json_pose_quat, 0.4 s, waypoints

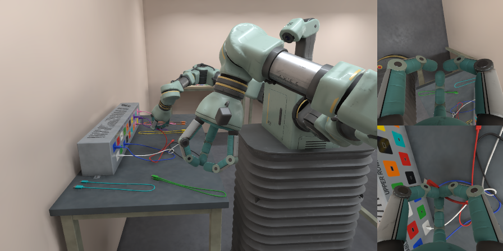R 580 -300 125, 35 -44 -82, -50 65 -57, 0, tips 0 -7 132, 6 1 133, -7 2 132. L 420 410 269, 35 13 -93, 87 32 38, 12, tips 0 14 132, 12 -7 132, -12 -7 133. Base. Camera 459 829 487, -4 -95 -30, -100 4 -2
{"right": {"position": [0.580, -0.300, 0.125], "rotation": [0.101, -0.310, 0.903, -0.280], "gripper": 0.000, "thumb": [0.000, -0.007, 0.132], "index": [0.006, 0.001, 0.133], "middle": [-0.007, 0.002, 0.132]}, "left": {"position": [0.420, 0.410, 0.269], "rotation": [0.111, 0.562, 0.805, 0.156], "gripper": 0.012, "thumb": [0.000, 0.014, 0.132], "index": [0.012, -0.007, 0.132], "middle": [-0.012, -0.007, 0.133]}, "base": [0.000, 0.000, 0.000]}

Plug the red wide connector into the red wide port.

{"right": {"position": [0.605, -0.207, 0.123], "rotation": [0.168, -0.512, 0.804, -0.253], "gripper": 0.019, "thumb": [0.000, 0.010, 0.117], "index": [-0.021, -0.011, 0.105], "middle": [0.017, -0.010, 0.108]}, "left": {"gripper": 0.013, "thumb": [0.000, 0.014, 0.133], "index": [0.012, -0.007, 0.133]}}
